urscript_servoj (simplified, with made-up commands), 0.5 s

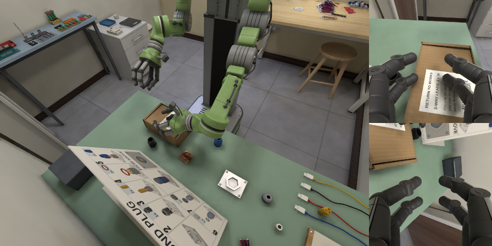R joints -19 -51 75 92 10 -73 45, 532 -88 171, 81 10 -58, 59 -16 79, 25, tips 18 -20 146, 18 20 147, -18 21 147, -18 -21 147. L joints 8 17 41 34 102 -118 38, 599 51 91, 3 -88 -47, -100 -4 0, 40, tips 18 28 147, 18 -28 147, -18 -28 146, -18 28 147. Torso joints 656. Base. Camera 876 396 626, -46 -39 -80, -55 83 -8
right: servoj([-0.3247, -0.8903, 1.3059, 1.6044, 0.1689, -1.2726, 0.7895])
right: rq_move(205)
right: set_thumb([0.018, -0.020, 0.146])
right: set_index([0.018, 0.020, 0.147])
right: set_middle([-0.018, 0.021, 0.147])
right: set_ring([-0.018, -0.021, 0.147])
left: servoj([0.1444, 0.2911, 0.7096, 0.5906, 1.7742, -2.0605, 0.6601])
left: rq_move(173)
left: set_thumb([0.018, 0.028, 0.147])
left: set_index([0.018, -0.028, 0.147])
left: set_middle([-0.018, -0.028, 0.146])
left: set_ring([-0.018, 0.028, 0.147])
set_torso([0.656])
set_base([0.000, 0.000, 0.0000])

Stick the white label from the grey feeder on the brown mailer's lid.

right: servoj([-0.3250, -0.8912, 1.3065, 1.6057, 0.1688, -1.2732, 0.7898])
right: set_thumb([0.019, -0.021, 0.147])
right: set_index([0.018, 0.021, 0.147])
left: servoj([0.2472, 0.0511, 0.9900, 0.7266, 1.8299, -2.1942, 0.8971])
left: rq_move(171)
left: set_index([0.018, -0.029, 0.147])
